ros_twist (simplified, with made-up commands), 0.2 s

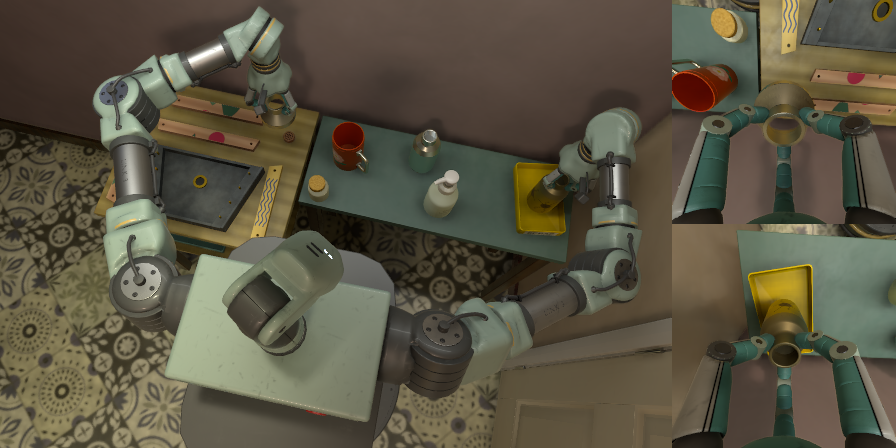R 524 -502 153, 0 0 -100, 49 87 0, 28, tips 0 -20 146, 19 11 147, -19 12 146. L 556 181 221, 0 0 -100, -54 84 0, 39, tips 0 27 145, 24 -13 146, -24 -14 145. Base. Camera -32 -98 1238, 30 8 -95, 20 -98 -1

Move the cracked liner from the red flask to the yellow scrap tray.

right_twist: {linear: {x: 0.001, y: 0.002, z: 0.001}, angular: {x: 0.00, y: 0.00, z: 0.00}}
right_gripper: {position: 0.013}
right_thumb: {thumb_x: 0.000, thumb_y: 0.000, thumb_z: 0.000}
right_index: {index_x: 0.000, index_y: 0.000, index_z: 0.000}
right_middle: {middle_x: 0.000, middle_y: 0.000, middle_z: 0.000}
left_twist: {linear: {x: 0.000, y: 0.000, z: 0.000}, angular: {x: 0.00, y: 0.00, z: 0.00}}
left_gripper: {position: 0.024}
left_thumb: {thumb_x: 0.000, thumb_y: 0.000, thumb_z: 0.000}
left_index: {index_x: 0.000, index_y: 0.000, index_z: 0.000}
left_middle: {middle_x: 0.000, middle_y: 0.000, middle_z: 0.000}
cmd_vel: {linear: {x: 0.000, y: 0.000}, angular: {z: 0.00}}
